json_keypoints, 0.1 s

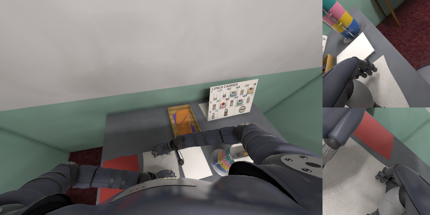R 289 -41 29, 1 2 -100, 2 100 2, 86, tips 15 -4 125, 21 97 125, 4 97 126, -13 97 122, -28 97 106. L 130 -38 30, 0 -1 -100, 1 100 -1, 86, tips 15 4 124, 21 -97 126, 4 -97 125, -13 -98 122, -28 -98 106. Base. Head -9 54. Camera 122 -11 831, 58 -9 -81, -15 -99 0
{"right": {"points": [288.6, -44.2, 148.7, 288.5, -94.3, 27.5, 290.1, 11.4, 30.0], "thumb": [14.8, -3.6, 124.7], "index": [21.0, 97.3, 125.5], "middle": [3.7, 97.0, 125.6], "ring": [-12.7, 97.3, 122.0], "little": [-28.0, 97.4, 105.8]}, "left": {"points": [130.4, -36.2, 150.0, 131.0, 14.8, 29.2, 129.5, -90.8, 30.8], "thumb": [15.0, 3.6, 124.3], "index": [21.1, -97.3, 125.6], "middle": [3.6, -96.7, 125.2], "ring": [-12.5, -97.7, 121.9], "little": [-27.7, -97.9, 105.5]}, "base": [0.0, 0.0, 0.000], "head": [-0.150, 0.950]}

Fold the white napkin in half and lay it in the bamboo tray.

{"right": {"points": [289.4, -47.3, 148.7, 289.3, -101.2, 27.4, 290.9, 12.1, 30.0], "thumb": [14.8, -7.6, 124.7], "index": [21.0, 101.4, 125.5], "middle": [3.7, 101.1, 125.6], "ring": [-12.7, 101.4, 122.0], "little": [-27.6, 100.4, 104.3]}, "left": {"points": [129.9, -39.4, 149.9, 130.5, 15.7, 29.1, 129.0, -98.0, 30.8], "thumb": [15.0, 7.7, 124.3], "index": [21.1, -101.3, 125.6], "middle": [3.6, -101.8, 125.2], "ring": [-12.5, -101.8, 121.9], "little": [-27.8, -100.2, 104.3]}, "head": [-0.150, 0.947]}
